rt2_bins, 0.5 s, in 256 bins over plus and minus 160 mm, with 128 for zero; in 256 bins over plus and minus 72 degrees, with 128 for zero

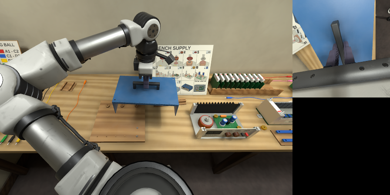R 652 0 247, 1 0 -100, -100 5 -1, 14. Base. Head 0 48. Camera 249 0 610, 67 0 -74, 0 -100 0

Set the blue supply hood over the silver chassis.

0 96 38 131 129 128 130 255 128 128 128 128 128
